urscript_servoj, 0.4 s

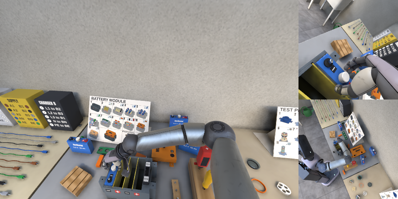R joints 102 36 66 108 -93 -34 10, 469 38 114, 1 0 -100, 45 89 1, 38, tips 12 14 105, 20 64 105, 6 65 105, -9 34 55. Torso joints 821. Base. Head -18 32. Camera 137 -29 667, 81 -26 -53, -30 -95 0
servoj([1.7762, 0.6312, 1.1556, 1.8851, -1.6188, -0.5960, 0.1746])
rq_move(134)
set_thumb([0.012, 0.014, 0.105])
set_index([0.020, 0.064, 0.105])
set_middle([0.006, 0.065, 0.105])
set_ring([-0.009, 0.034, 0.055])
set_torso([0.821])
set_base([0.000, 0.000, 0.0000])
set_head([-0.3098, 0.5544])

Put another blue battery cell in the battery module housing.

servoj([1.8911, 0.7653, 1.1742, 1.9815, -1.6203, -0.6902, 0.3044])
rq_move(130)
set_thumb([0.012, 0.013, 0.105])
set_index([0.020, 0.065, 0.105])
set_middle([0.005, 0.066, 0.105])
